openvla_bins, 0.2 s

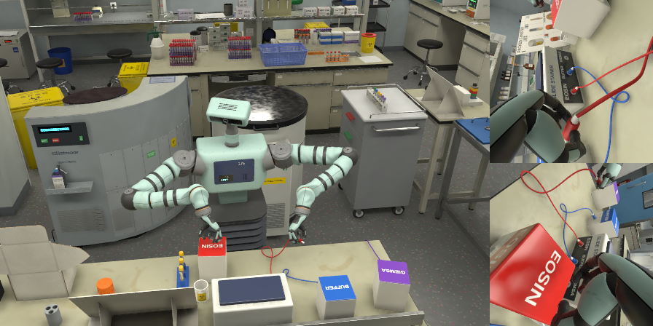R -151 326 1910, -29 94 15, 93 32 -19, 19, tips 14 17 90, 14 62 91, 5 36 62. L 234 337 1955, 33 94 12, 78 -34 52, 3, tips 14 -28 89, 16 -49 92, 6 -38 52. Base. Camera 1427, -1 -87 -50

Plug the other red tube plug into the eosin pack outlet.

128 128 128 128 128 128 61 128 128 128 128 128 128 128 128 128 98 126 133 131 153 145 0 128 128 128 128 128 128 128 128 128 128 128 128
